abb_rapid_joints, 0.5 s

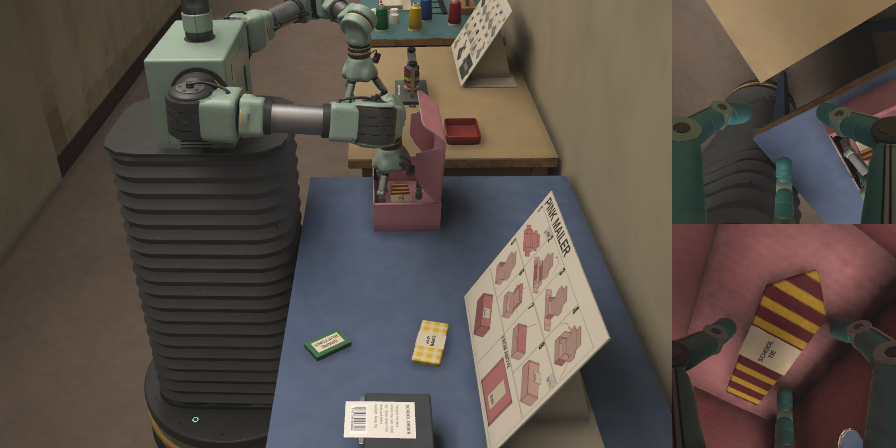R joints 86 2 -109 91 -125 84 66, 462 63 23, 10 0 -99, -99 -3 -10, 96, tips 0 -58 146, 48 28 147, -47 28 147. L joints 93 64 -89 131 -124 112 31, 367 290 170, 0 0 -100, 100 0 0, 69, tips 0 43 144, 37 -21 144, -37 -21 144. Torso joints 344. Base. Camera 433 -1546 980, -7 84 -54, 100 6 -4
T_ROB_R: MoveAbsJ [86.0,2.1,-109.0,90.8,-125.1,84.1,66.4], vmax, fine, tool0;
T_ROB_R: g_MoveTo 96.3;
T_ROB_R: Set_thumb [0.0,-57.6,146.4];
T_ROB_R: Set_index [48.0,28.2,146.5];
T_ROB_R: Set_middle [-47.5,28.4,146.7];
T_ROB_L: MoveAbsJ [92.7,64.1,-89.0,131.2,-123.8,112.1,30.8], vmax, fine, tool0;
T_ROB_L: g_MoveTo 68.7;
T_ROB_L: Set_thumb [0.0,42.5,144.4];
T_ROB_L: Set_index [36.6,-21.0,144.1];
T_ROB_L: Set_middle [-36.8,-21.0,144.3];
Set_torso [344.5];
Set_base [0.0,0.0,0.0];

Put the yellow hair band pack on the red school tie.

T_ROB_R: MoveAbsJ [93.5,3.7,-105.3,96.4,-120.6,89.1,65.9], vmax, fine, tool0;
T_ROB_R: g_MoveTo 108.1;
T_ROB_R: Set_thumb [0.0,-61.8,146.3];
T_ROB_R: Set_index [53.7,31.5,146.4];
T_ROB_R: Set_middle [-53.6,31.5,146.7];
T_ROB_L: MoveAbsJ [92.8,64.1,-89.0,131.3,-123.8,112.1,30.8], vmax, fine, tool0;
T_ROB_L: g_MoveTo 68.5;
T_ROB_L: Set_thumb [0.0,41.9,143.8];
T_ROB_L: Set_index [37.1,-21.4,144.7];
T_ROB_L: Set_middle [-36.9,-21.6,144.2];
Set_base [0.1,0.0,0.0];
